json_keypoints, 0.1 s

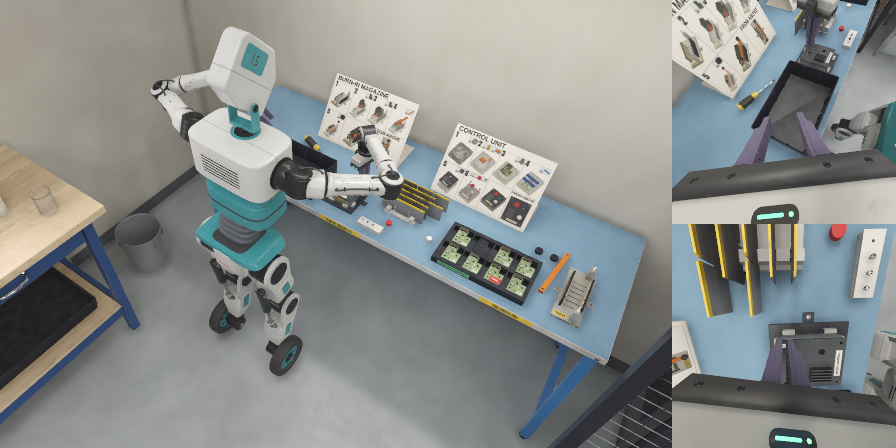R 468 -249 58, 0 0 -100, -99 16 0, 8. L 366 159 251, 33 -47 -82, -82 -57 0, 48. Base. Camera -896 -994 1505, 57 36 -74, 57 -82 4
{"right": {"points": [467.4, -248.7, 178.3, 481.5, -251.4, 58.3, 454.1, -247.0, 58.2]}, "left": {"points": [326.1, 215.5, 348.9, 337.9, 139.4, 250.8, 393.4, 178.3, 250.7]}, "base": [0.0, 0.0, 0.000]}

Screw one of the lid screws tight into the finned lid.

{"right": {"points": [467.5, -248.7, 178.3, 488.6, -254.6, 58.4, 447.2, -243.8, 58.2]}, "left": {"points": [326.2, 215.6, 349.0, 338.0, 139.4, 251.0, 393.5, 178.3, 250.8]}}
